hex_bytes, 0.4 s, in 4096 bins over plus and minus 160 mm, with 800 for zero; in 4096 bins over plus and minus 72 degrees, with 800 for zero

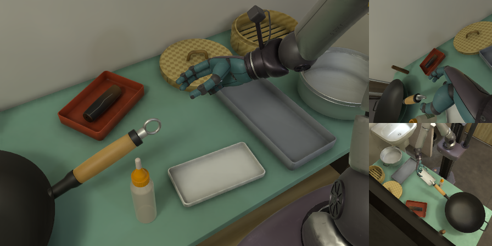R 13 507 566, -82 34 -45, -30 40 86, 66, tips 15 7 124, 24 87 125, 6 87 125, -10 40 66, -22 39 60. Base. Camera 1620, 0 74 67, 100 -1 0

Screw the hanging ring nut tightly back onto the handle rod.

7FF7FA80180B800809507800800800800800800800800800800800800800800800800800800
